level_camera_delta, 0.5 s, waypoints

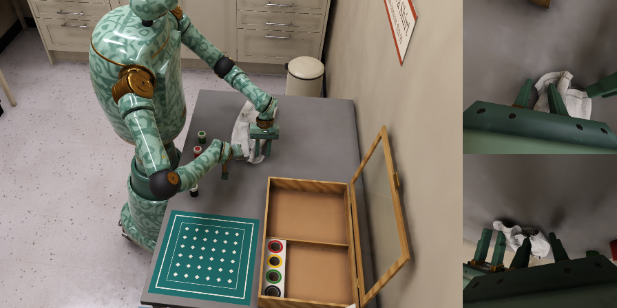R -4 1230 1174, 25 75 62, -94 34 -3, 37. L 112 1237 1190, -4 94 -34, -100 -3 2, 32. Base. Camera 1261, -1 72 69, 100 1 0

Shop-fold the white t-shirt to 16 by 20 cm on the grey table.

R506505505500500499503 L499505499
